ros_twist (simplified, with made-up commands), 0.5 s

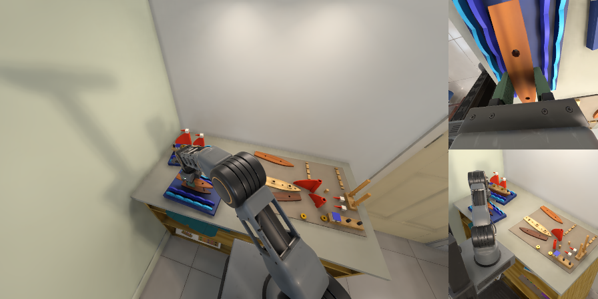R 374 451 911, 1 -1 -100, 100 -8 1, 38. Base. Camera 18 189 1555, 67 19 -71, 27 -96 0

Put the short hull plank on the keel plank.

twist: {linear: {x: 0.000, y: 0.002, z: -0.028}, angular: {x: 0.01, y: 0.02, z: 0.00}}
gripper: {position: 0.028}
cmd_vel: {linear: {x: 0.000, y: 0.000}, angular: {z: 0.000}}
